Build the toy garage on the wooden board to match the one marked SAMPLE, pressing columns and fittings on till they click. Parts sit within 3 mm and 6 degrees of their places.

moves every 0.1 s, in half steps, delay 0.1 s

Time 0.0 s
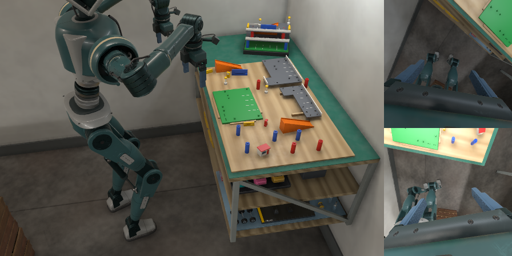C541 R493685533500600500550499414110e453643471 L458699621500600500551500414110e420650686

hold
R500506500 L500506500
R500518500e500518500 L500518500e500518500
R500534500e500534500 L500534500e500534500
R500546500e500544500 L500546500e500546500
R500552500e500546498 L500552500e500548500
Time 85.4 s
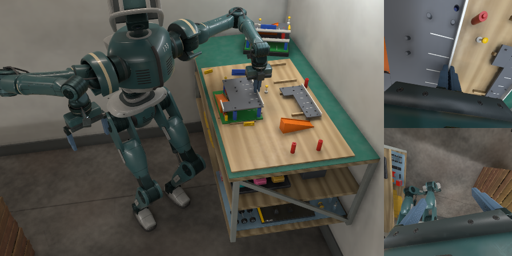C541 R402705473500600499422499438110e335662503 L563745594500600501599500513003e545687666

L498508500
L498508500
L500508500500500498500
L500506500
hold
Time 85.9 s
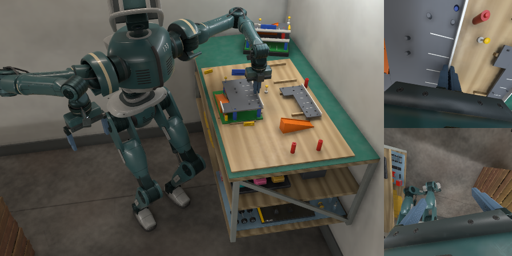C541 R402705473500600499422499438110e335662503 L563747594500600501599500514003e545687666

hold
hold
hold
L500502500500500500513
hold
L500500498
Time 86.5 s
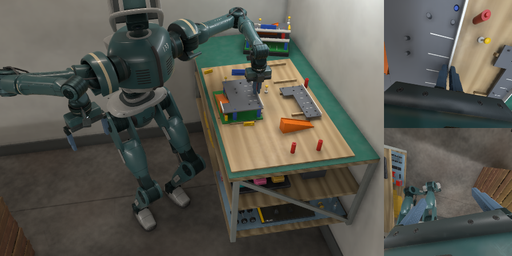C541 R402705473500600499422499438110e335662503 L562747594500600501599500514012e545687666

hold
L502494500
L507470505500496500500
L520446511500486500500
L559456528500464500500
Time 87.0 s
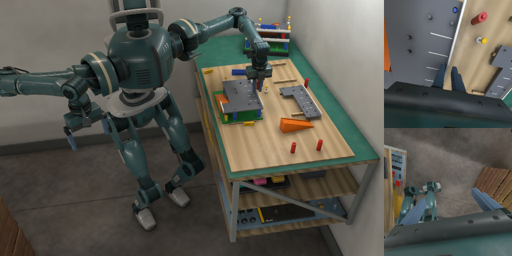C541 R402705473500600499422499438110e335662503 L564743594500600501599500516016e545687666

L596480547500442500500
L616500560500426500500
L618508562500418498518
L618510562502412498500
L618510562502412498500
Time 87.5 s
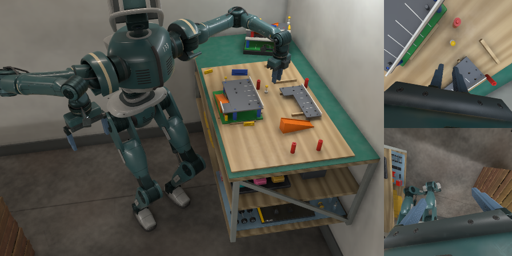C541 R402705473500600499422499438110e335662503 L590739607499600500572501569027e544686667

L620512561501412496500
L620512559501414496500
L611512557501424496500
Re500500500 L602512552502436498500e541494433
L579518541502454498500
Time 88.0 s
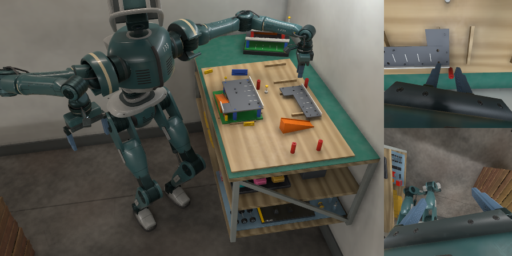C541 R402705473500600499422499438110e335662503 L620742622499600500505500600034e552687656

L554522526501470496500
L526522514
L511510505502496498500
hold
hold
